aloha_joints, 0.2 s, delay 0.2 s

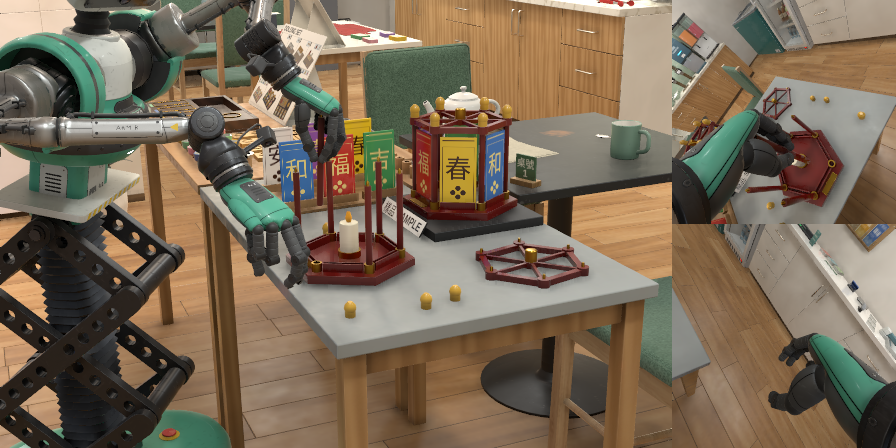R joints -20 92 27 110 59 -64 60, 512 -461 914, 1 -1 -100, 87 -50 2, 50, tips 15 14 124, 24 79 125, 6 80 125, -10 40 66, -22 39 59. L joints 130 7 -108 96 81 -73 93, 504 -91 989, -1 0 -100, -100 -3 1, 2, tips 15 -37 124, 23 -53 125, 6 -57 126, -10 -43 56, -22 -41 51. Torso joints 204. Base. Camera 830 -1666 1398, -18 93 -32, 98 18 -3
[2.270, 0.130, -1.892, 1.676, 1.420, -1.271, 1.615, 0.03, 0.015, -0.037, 0.124, 0.023, -0.053, 0.125, 0.006, -0.057, 0.126, -0.010, -0.043, 0.056, -0.022, -0.041, 0.051, -0.350, 1.613, 0.470, 1.925, 1.021, -1.122, 1.041, 0.52, 0.015, 0.014, 0.124, 0.024, 0.079, 0.125, 0.006, 0.080, 0.125, -0.010, 0.040, 0.066, -0.022, 0.039, 0.059, 0.204, 0.000, 0.000, 0.000]

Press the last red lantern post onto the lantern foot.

[2.165, 0.022, -1.979, 1.657, 1.293, -1.199, 1.757, 0.00, 0.013, -0.046, 0.122, 0.023, -0.051, 0.124, 0.006, -0.050, 0.123, -0.010, -0.043, 0.056, -0.021, -0.041, 0.051, -0.346, 1.609, 0.473, 1.927, 1.022, -1.127, 1.037, 0.53, 0.015, 0.013, 0.124, 0.024, 0.079, 0.125, 0.006, 0.080, 0.125, -0.010, 0.040, 0.066, -0.021, 0.039, 0.059, 0.203, 0.000, 0.000, 0.000]
